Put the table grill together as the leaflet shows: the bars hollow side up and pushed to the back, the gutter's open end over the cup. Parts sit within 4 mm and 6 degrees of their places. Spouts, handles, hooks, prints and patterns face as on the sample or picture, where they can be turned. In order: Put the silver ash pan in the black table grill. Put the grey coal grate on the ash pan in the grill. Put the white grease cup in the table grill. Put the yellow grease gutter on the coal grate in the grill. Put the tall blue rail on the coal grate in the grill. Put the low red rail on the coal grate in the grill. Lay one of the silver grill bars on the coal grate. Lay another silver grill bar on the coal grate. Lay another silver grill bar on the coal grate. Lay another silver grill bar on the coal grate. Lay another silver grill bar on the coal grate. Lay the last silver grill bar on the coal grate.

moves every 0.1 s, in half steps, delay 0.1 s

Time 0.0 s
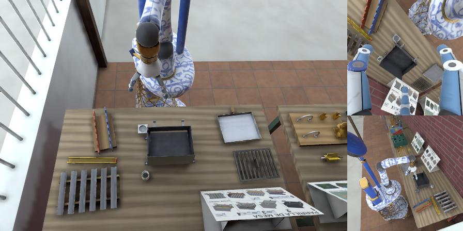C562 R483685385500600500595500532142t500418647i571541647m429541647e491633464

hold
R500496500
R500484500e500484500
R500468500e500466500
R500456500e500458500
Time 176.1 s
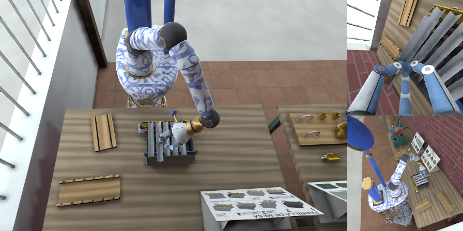C562 R499728340429569487570572500000t500492646i505504645m495504646e504635398

R595492544499502502500
R595504544497502500500
R586522539
R571544533500502500500
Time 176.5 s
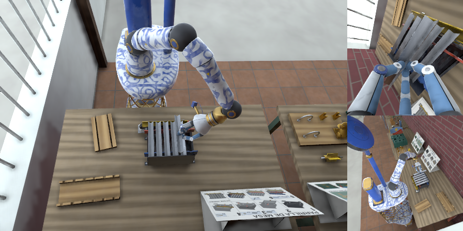C562 R521727350428569487569572497000t500492646i505504645m495504646e514640402

R548556522500502500500
R524554511
R509544505
R502528501
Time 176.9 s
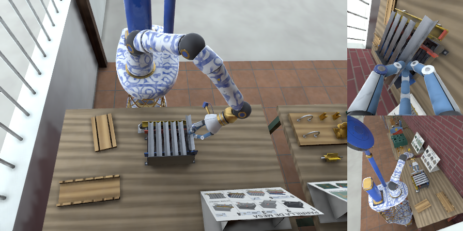C562 R532737355428568488569572496000t500492646i505504645m495504646e522650401

R500514500
hold
R498502499
hold
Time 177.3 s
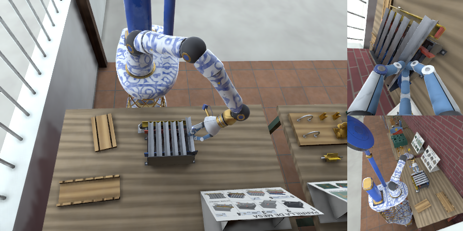C562 R533742355428568487569572496000t500492646i505504645m495504646e523652401

hold
hold
R501506496
R500516490502498501500
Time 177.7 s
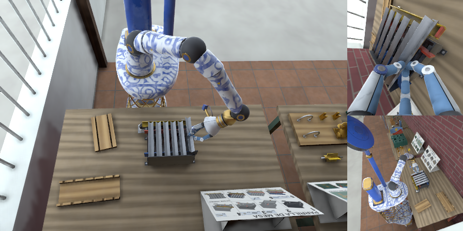C562 R532742354428569487569572497000t500492646i505504645m495504646e523652400

R501522486
R501524486502500501500
R502520494
R503512500
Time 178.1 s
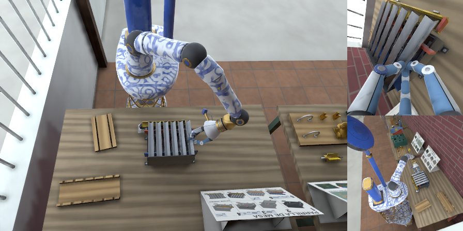C562 R533747352428568488569573498000t500492646i505504645m495504646e525657398

R503504500
R501504498
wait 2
Rt500512493i486492491m514491490
Rt500499500i499500500m501500500
Ri501501500m499501500
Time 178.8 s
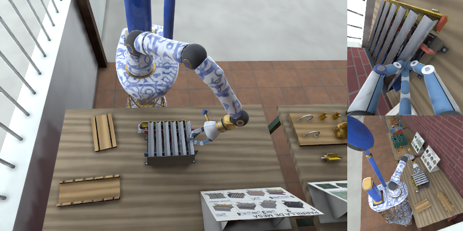C562 R533748352427568488568573498000t500491647i506504645m495503646e525658398

Rt500499500i501501500m499501500
Rt500499499i501501499m499501499
Rt500499499i502501499m498501499
Rt500496500i504502501m495503500
Rt500496500i505502501
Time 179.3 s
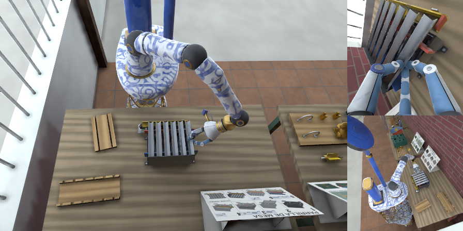C562 R533748352428568488569573498005t500487646i508505645m492505646e525659398

Rt500496500i504502501m496502501
Rt500496501
hold
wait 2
R509492502t500491501i506504500m494504500
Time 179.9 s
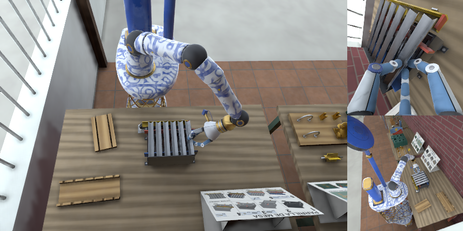C562 R533748352428568488569573498014t500484646i513507646m487507647e525659398

R518478504t500483500i511506500m489506500
R525456504t500487500i513507501m487507500
R528434504t500494500m491505500
R526422505i505503500
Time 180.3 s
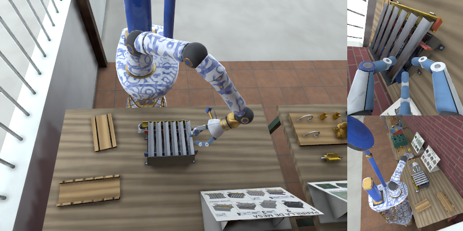C562 R537741352428568488569573498041t500469647i523513647m477513647e526658399

R524420506t500501500
R520430503
R516446502
R510464503
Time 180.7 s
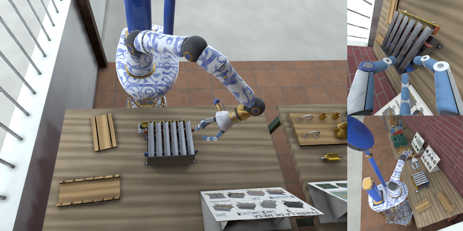C562 R542725353428568488569572498045t500469647i527515646m474515647e525653402

R506480502
R503490500
hold
hold
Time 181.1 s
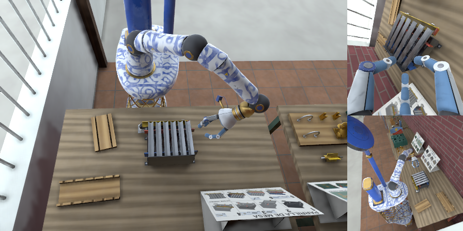C562 R544721353428568488569573498045t500469647i527515646m474515647e525652403

hold
R500498500
hold
hold
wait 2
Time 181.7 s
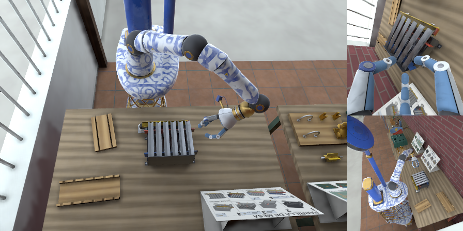C562 R544721353428568488569573498045t500469647i527515646m474515647e525652403

hold
hold
hold
hold
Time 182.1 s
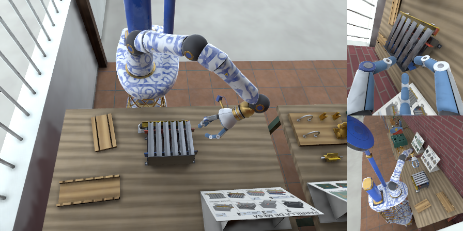C562 R544721353428568488569573498045t500469647i527515646m474515647e525652403

hold
hold
hold
hold
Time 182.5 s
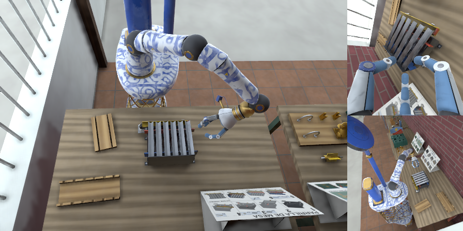C562 R544721353428568488569573498045t500469647i527515646m474515647e525652403

done
